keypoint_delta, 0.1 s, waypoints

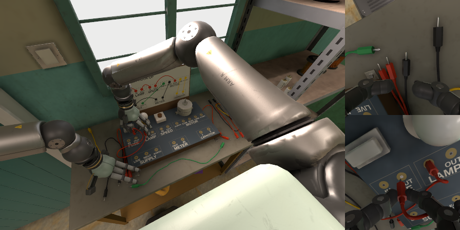R -192 563 383, 2 98 -17, 100 -2 0, 5, tips 0 -13 144, 23 81 144, 0 9 146, -23 78 145. L -239 604 179, 18 98 -4, -98 18 7, 22, tips 0 21 129, 23 -103 129, 0 -19 131, -23 -100 131. Base. Head -24 49. Camera 663, 0 76 65, 100 0 0

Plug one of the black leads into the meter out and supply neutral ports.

R500500500505500500495500500t500528484i500500500m500460471r500500500 L505526497497500506487504499t500500500i500500500m500500500r500497497 B500499500 E502500
